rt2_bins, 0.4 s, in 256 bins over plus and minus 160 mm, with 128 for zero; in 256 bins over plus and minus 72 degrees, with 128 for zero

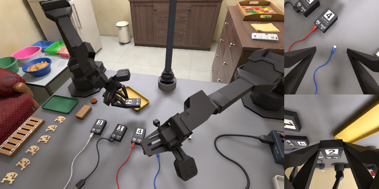R 229 -159 77, -8 54 -84, -99 -15 0, 44. L 408 5 80, -24 -29 -93, -63 78 -8, 66. Camera 673 42 563, -71 -20 -68, -21 97 -7

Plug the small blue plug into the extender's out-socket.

0 121 118 126 128 128 121 101 129 121 116 129 127 126 0
